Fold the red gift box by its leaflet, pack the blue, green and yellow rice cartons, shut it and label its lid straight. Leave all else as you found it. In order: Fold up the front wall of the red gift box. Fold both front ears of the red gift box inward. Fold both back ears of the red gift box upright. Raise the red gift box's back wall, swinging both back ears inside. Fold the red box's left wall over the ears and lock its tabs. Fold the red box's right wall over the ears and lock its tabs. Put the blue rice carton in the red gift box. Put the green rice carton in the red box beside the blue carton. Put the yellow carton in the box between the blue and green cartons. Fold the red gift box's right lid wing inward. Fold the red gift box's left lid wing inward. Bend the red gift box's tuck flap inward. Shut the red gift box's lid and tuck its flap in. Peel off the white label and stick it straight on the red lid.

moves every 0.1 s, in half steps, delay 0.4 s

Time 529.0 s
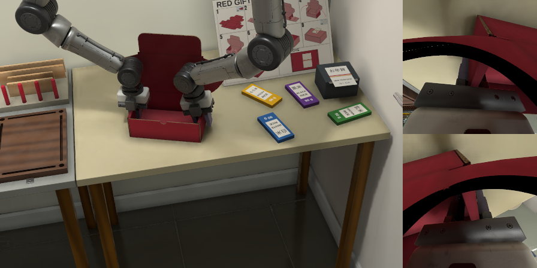C540 R496793623525597496596475484027e543702591 L439793632499600500599501484009e377694635

R503522498
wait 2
R499510498500500500540 L500504500500500500527
R496496501500500503540
R496476501500500503540 L502502499
R497452500499500498540 L502500499
R502422499499500496538e530490487
R509404498500496497500e544486485 L500494500
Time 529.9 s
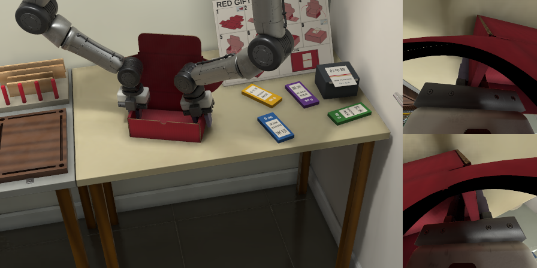C540 R496793623523597496596477484031e544702590 L439793632499600500599501484009e377695636

R540420490498478507500e578476487 L500474500
R573452481496458515500e614462492 L500450500
R605480474495438524500 L503422500
R620494473496430528500 L495404504
R627502480496438525500 L461414511
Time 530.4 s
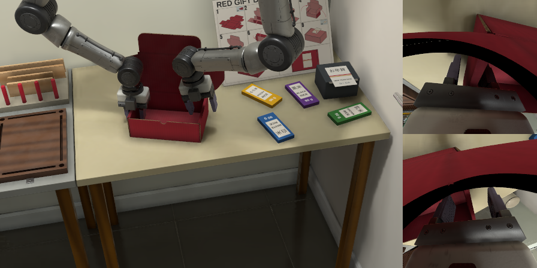C540 R496776623523597497596477487069e550701587 L439792632499600500599501484036e376695635

R627506490497454520500 L426438518e422446516
R627512503498476511500 L401460524e418436516
R627518513 L395470526e418432511
R614532512 L412476523
R590544513500500500500 L436482518
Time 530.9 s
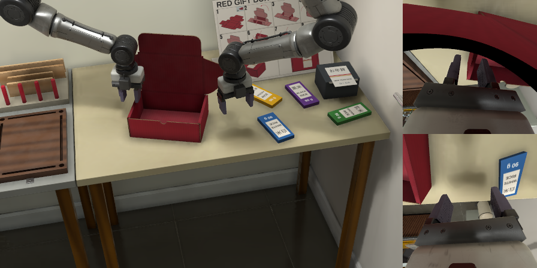C540 R525773617503600500592497538078e583685587 L435772633500600500599500484036e365688637

R552554509 L466492508
R520552503 L487498502
R499534498
hold
hold
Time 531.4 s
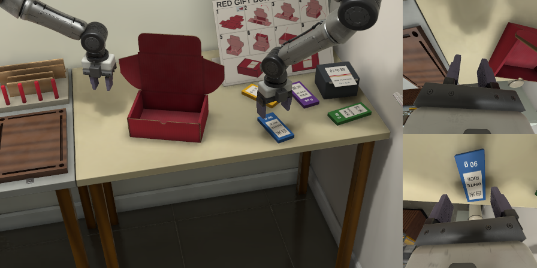C540 R554782620500600500590500544078e598673591 L413765639499600500599501484036e346672640

R500500500
R500502500500500500496
R500510500
R500520500
R500532500500502500496
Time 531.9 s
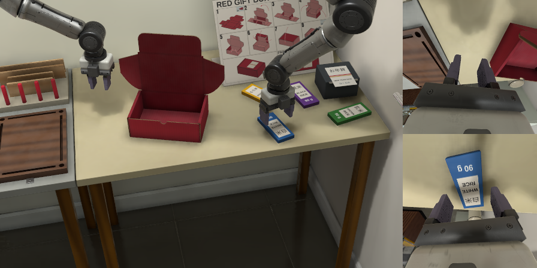C540 R554786620500600500590500544078e596675592 L413765639499600500599501484036e346672640

R500538500
R498538501500502500496
R500534500
R500520500500500500496
hold
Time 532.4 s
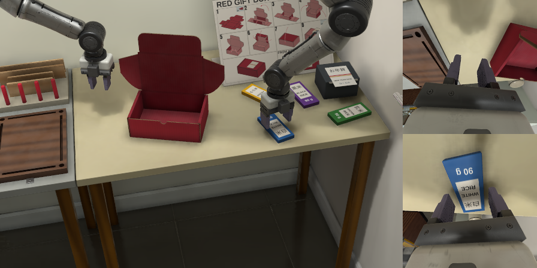C540 R554792620500600500590500543070e592679592 L413765639499600500599501484036e346672640

R500500500500500500496
hold
R500500500500500500496
hold
R500500500500500500496
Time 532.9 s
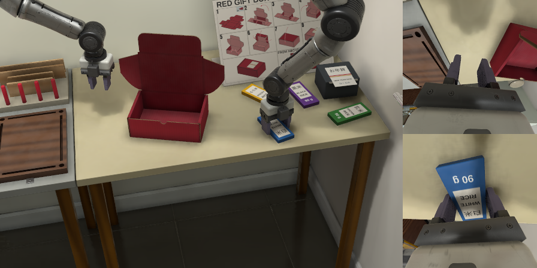C540 R554797620500600500590500543060e589682593 L413765639499600500599501484036e346672640

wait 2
R500478500e515486504
R499452498
R497424500500500500505
R489410498500502500500
R464416495500520500500
R437434489500542500500
R404458484500562500500
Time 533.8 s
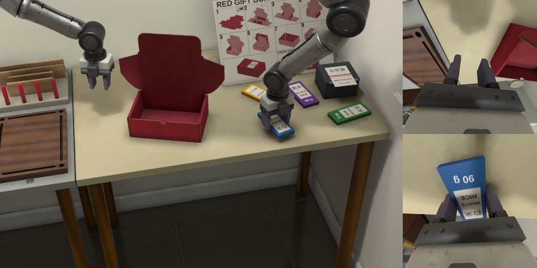C540 R553788619500600500590500543059e595676592 L413765639499600500599501484036e346672640

R384474484500572500500e441550457
R373486490500562500500e422562466
R371492501500544500500
R372496513500524500500 L500500500
R368500521
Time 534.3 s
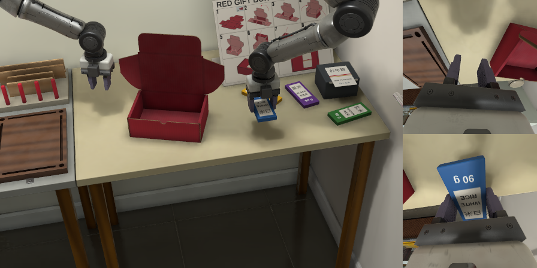C540 R535773617500600500600500505059e592678583 L413765639499600500599501484036e346672640

R369502525e397558522
R369502528e394552529
R370502527e390544530
R369502525e387538529
R369502525e384530532
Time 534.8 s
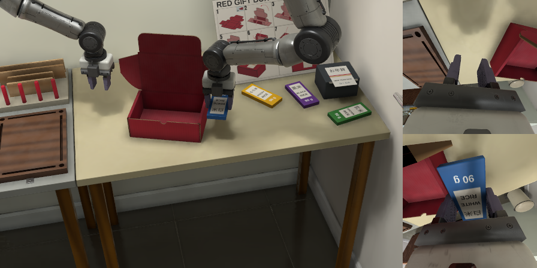C540 R505772620500600500599500483059e572691581 L413765639499600500599501484036e346672640

R374502524e387520532
R396500520
R426500515
R462500506
hold
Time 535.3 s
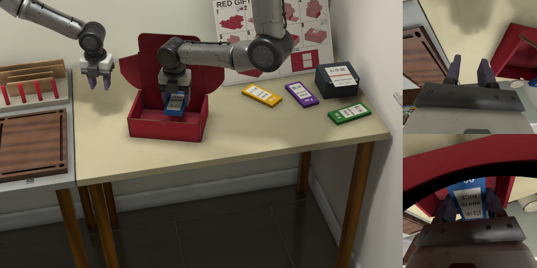C540 R471773627500600500599500484059e543702589 L413765639499600500599501484036e346672639

hold
hold
hold
hold
R501510502
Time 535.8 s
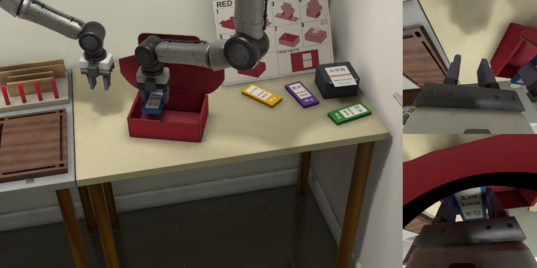C540 R458773629500600500599500484059e527704594 L413765639499600500599501484036e346672640

R501522504
R501540504
R500556503
R500564500
R500564500
R500556500
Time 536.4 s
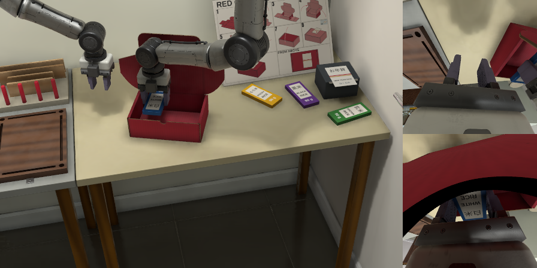C540 R458775630500600500599500484059e527704594 L413765639499600500599501484036e346672639

R500544500
R500534500e486500518
R500524500
R500512500
R499502498
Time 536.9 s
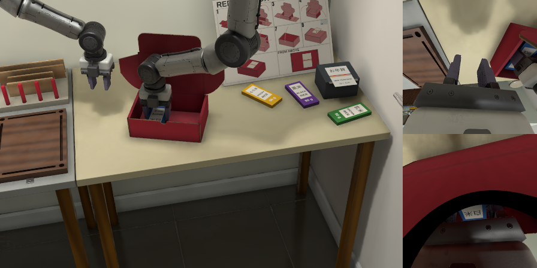C540 R458791630500600500599500484059e521703598 L413765639499600500599501484036e346672640

hold
hold
R502502499500500500512
hold
hold
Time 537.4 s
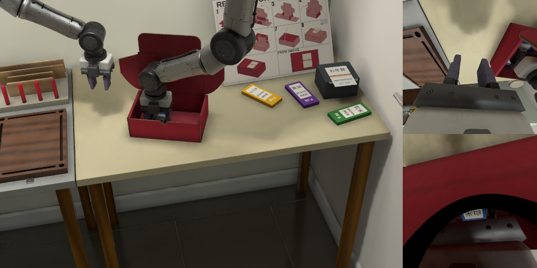C540 R458796630500600500599500484059e518703600 L413765639499600500599501484036e346672640

hold
hold
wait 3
R500476500
R498448501500500500503
R500418500
